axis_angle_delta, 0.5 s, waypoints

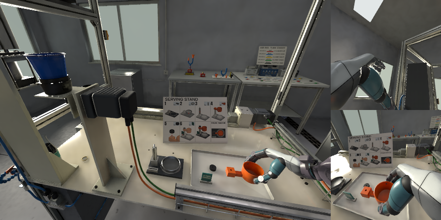R 694 -285 103, 0 59 -81, 100 0 0, 69, tips 21 13 153, 30 103 155, 5 102 154. L 294 619 769, 93 27 -25, 0 -68 -73, 119, tips 21 14 152, 30 -130 154, 6 -130 154. Base. Head 10 27. Camera 229 15 601, 88 15 -45, 17 -98 0

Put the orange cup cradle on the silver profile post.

right position: 1.7 15.1 8.3; rotation: 0.61 0.38 -0.70 1.1; gripper: 5.4; thumb: 0.2 2.5 -0.3; index: 0.0 -1.7 -0.2; middle: 0.0 -0.8 -0.1
left position: 0.1 0.0 0.0; thumb: 0.0 0.0 0.0; index: 0.0 0.0 0.0; middle: 0.0 0.0 0.0
base: 0.0 0.0 0.0
